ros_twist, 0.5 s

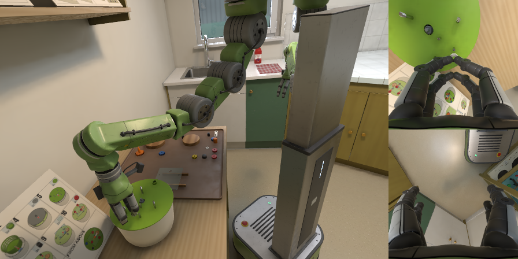R 250 -384 138, 0 0 -100, 0 100 0, 126, tips 18 -74 147, 18 74 147, -18 74 147, -18 -74 147. L 14 767 164, -1 0 -100, -99 -12 1, 1, tips 18 8 146, 18 -9 146, -18 -5 146, -18 7 146. Base. Camera -460 796 647, 74 -46 -49, -58 -81 -12

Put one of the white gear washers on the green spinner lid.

right_twist: {linear: {x: 0.000, y: 0.000, z: 0.000}, angular: {x: 0.00, y: 0.00, z: 0.00}}
right_gripper: {position: 0.126}
right_thumb: {thumb_x: 0.000, thumb_y: 0.000, thumb_z: 0.000}
right_index: {index_x: 0.000, index_y: 0.000, index_z: 0.000}
right_middle: {middle_x: 0.000, middle_y: 0.000, middle_z: 0.000}
right_ring: {ring_x: 0.000, ring_y: 0.000, ring_z: 0.000}
left_twist: {linear: {x: 0.002, y: -0.021, z: -0.005}, angular: {x: 0.00, y: -0.02, z: 0.00}}
left_gripper: {position: 0.000}
left_thumb: {thumb_x: 0.000, thumb_y: 0.000, thumb_z: 0.000}
left_index: {index_x: 0.000, index_y: 0.000, index_z: 0.000}
left_middle: {middle_x: 0.000, middle_y: 0.000, middle_z: 0.000}
left_ring: {ring_x: 0.000, ring_y: 0.000, ring_z: 0.000}
cmd_vel: {linear: {x: 0.000, y: 0.000}, angular: {z: 0.000}}
